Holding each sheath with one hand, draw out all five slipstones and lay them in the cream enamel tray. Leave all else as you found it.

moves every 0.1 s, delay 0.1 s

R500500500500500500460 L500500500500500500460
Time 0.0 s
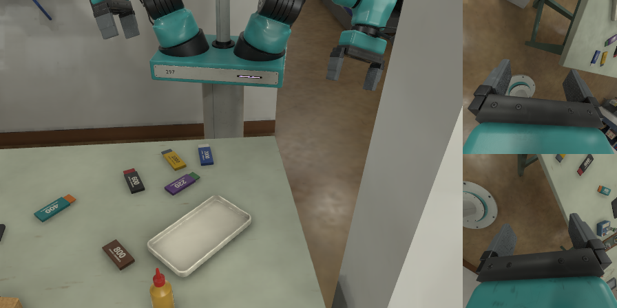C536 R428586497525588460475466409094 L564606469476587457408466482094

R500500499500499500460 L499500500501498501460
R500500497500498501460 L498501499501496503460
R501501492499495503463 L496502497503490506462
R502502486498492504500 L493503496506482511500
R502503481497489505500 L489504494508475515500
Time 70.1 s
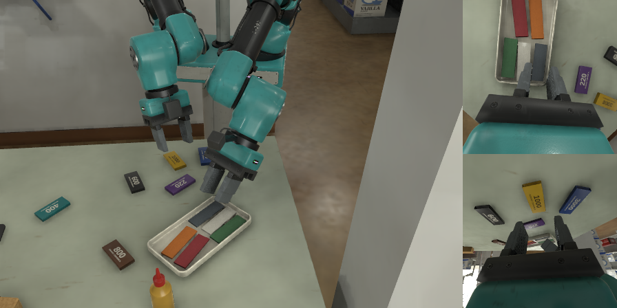C536 R463624436519594470584500554053 L486628400455576453428500569029

R497480519500498500500 L504475512501501500500
R496479522501498501500 L505474519502502499528
R496480522 L506471526502502499500
R497485518501499500500 L506472529502502500500
R498490513 L505478524501502500500
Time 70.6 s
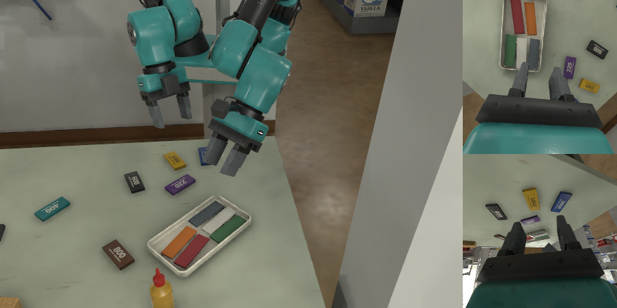C536 R461615446519594471583501556056 L488616408454577456429499571043

R499494507 L504488515
L502495507501501499500
hold
hold
hold
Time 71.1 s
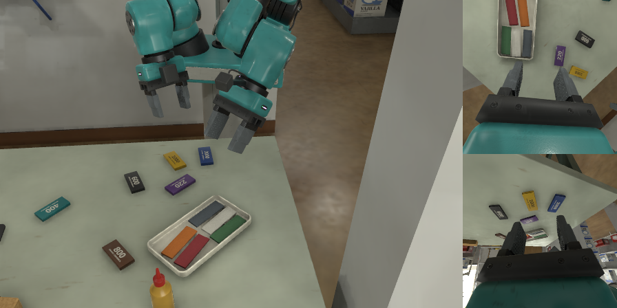C536 R461612450519594472582500557056 L490609415454578458431499572057

hold
hold
hold
hold
hold
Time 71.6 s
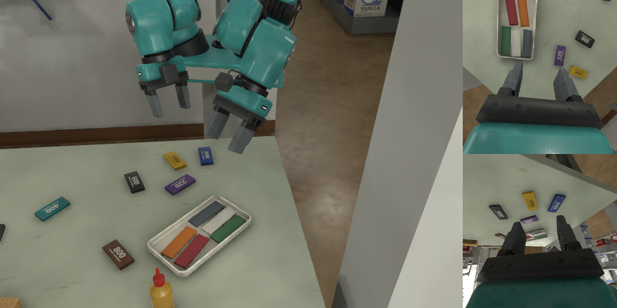C536 R461612450519594472582500557056 L490609415454578458431499572057

hold
hold
hold
hold
hold
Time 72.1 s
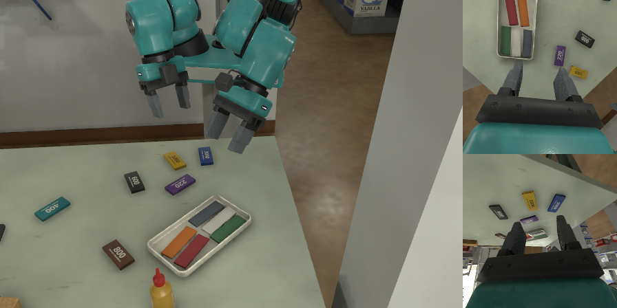C536 R461612450519594472582500557056 L490609415454578458431499572057

done
